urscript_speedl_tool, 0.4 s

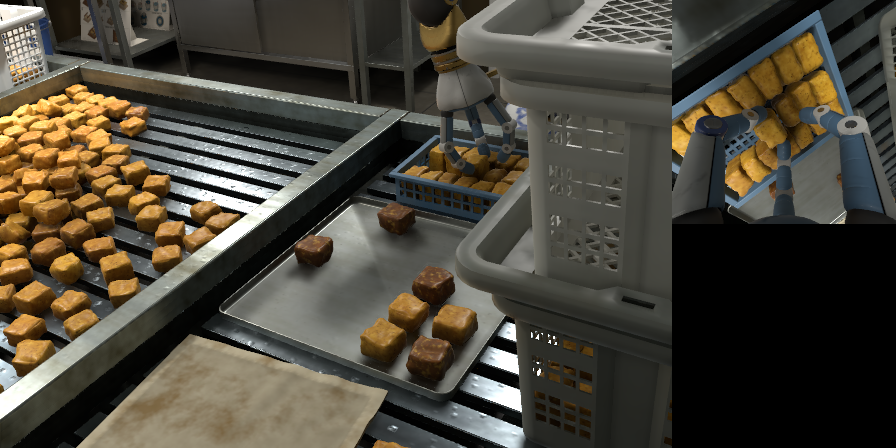R 183 519 1035, 27 94 -19, -11 -17 -98, 44, tips 0 -31 147, 24 14 146, -27 16 146. Base. Camera 590, -5 51 86, 100 10 0

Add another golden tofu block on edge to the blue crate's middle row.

speedl(in_tool([0.002, 0.002, 0.009, 0.01, -0.02, -0.01]), a=5)
rq_move(181)
set_thumb([0.000, 0.000, 0.000])
set_index([0.000, 0.000, 0.000])
set_middle([-0.002, 0.003, 0.000])
set_base([0.000, 0.000, 0.000])
